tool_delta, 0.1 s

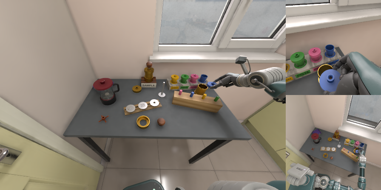R 431 359 462, -46 82 36, 63 1 78, 35, tips 15 12 124, 15 80 125, 7 44 68, -10 41 61, -22 40 55. Base. Head -13 44. Camera 518, 0 70 72, 100 0 0

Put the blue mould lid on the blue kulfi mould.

R519557510492500510496t500503500i500498500m500500501r500500502l501499502 B500500500
